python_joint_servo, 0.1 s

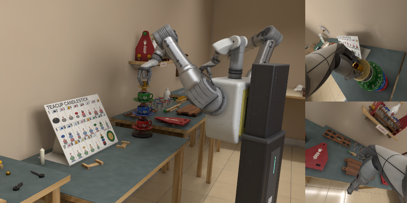R joints 7 145 -31 107 -22 29 156, 502 -487 331, 0 0 -100, 100 0 0, 104, tips 9 -10 133, 25 112 135, 7 113 135, -11 113 131. L joints 132 18 -110 76 118 -97 140, 646 -33 332, 1 0 -100, -30 -95 0, 22, tips 15 -31 135, 26 -69 136, 7 -69 136, -11 -43 71. Torso joints 558. Base. Camera -585 1363 570, 63 -76 -19, -76 -65 5
right.servo_j([0.124, 2.527, -0.546, 1.876, -0.377, 0.507, 2.718])
right.gripper.move(0.104)
right.move_thumb(0.009, -0.010, 0.133)
right.move_index(0.025, 0.112, 0.135)
right.move_middle(0.007, 0.113, 0.135)
right.move_ring(-0.011, 0.113, 0.131)
left.servo_j([2.310, 0.319, -1.926, 1.334, 2.056, -1.693, 2.435])
left.gripper.move(0.022)
left.move_thumb(0.015, -0.031, 0.135)
left.move_index(0.026, -0.069, 0.136)
left.move_middle(0.007, -0.069, 0.136)
left.move_ring(-0.011, -0.043, 0.071)
torso.move(0.558)
base.move(0.000, 0.000, 0.000)

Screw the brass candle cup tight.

right.servo_j([0.122, 2.528, -0.543, 1.876, -0.376, 0.506, 2.720])
left.servo_j([2.316, 0.443, -1.896, 1.568, 1.862, -1.501, 2.231])
left.gripper.move(0.007)
left.move_thumb(0.016, -0.044, 0.131)
left.move_index(0.025, -0.065, 0.134)
left.move_middle(0.007, -0.063, 0.133)
left.move_ring(-0.011, -0.044, 0.069)
